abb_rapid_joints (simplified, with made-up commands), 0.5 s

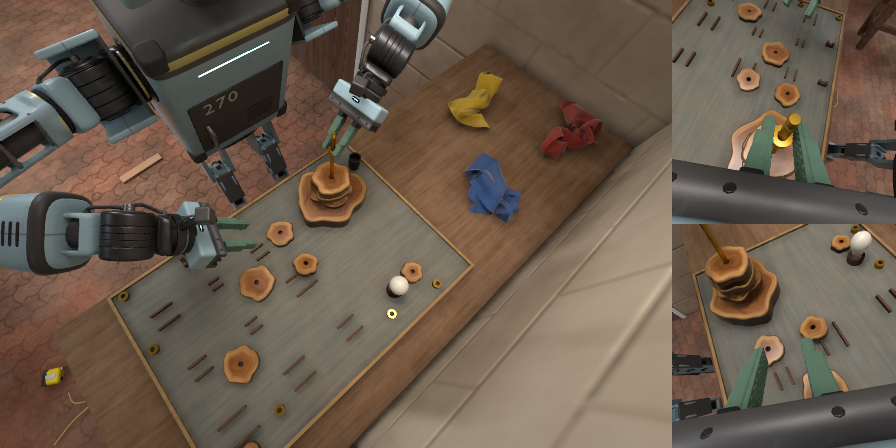R joints 137 69 -118 123 -56 45 -37, 423 -195 204, 18 68 -71, 97 -24 1, 36. L joints 142 48 -116 125 -53 35 -25, 391 58 247, 8 -71 -70, -99 -10 0, 20. Torso joints 476. Base. Camera 706 -228 794, -29 29 -91, 64 76 4
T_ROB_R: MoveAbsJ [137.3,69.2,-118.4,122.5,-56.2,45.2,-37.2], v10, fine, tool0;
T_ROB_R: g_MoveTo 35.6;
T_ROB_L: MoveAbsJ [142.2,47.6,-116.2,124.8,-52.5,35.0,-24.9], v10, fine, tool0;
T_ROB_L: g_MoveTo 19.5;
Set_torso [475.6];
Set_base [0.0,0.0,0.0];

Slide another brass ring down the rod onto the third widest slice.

T_ROB_L: MoveAbsJ [135.1,44.8,-125.6,126.6,-64.1,22.8,-24.1], v200, fine, tool0;
T_ROB_L: g_MoveTo 0.3;
Set_base [0.1,0.0,0.0];
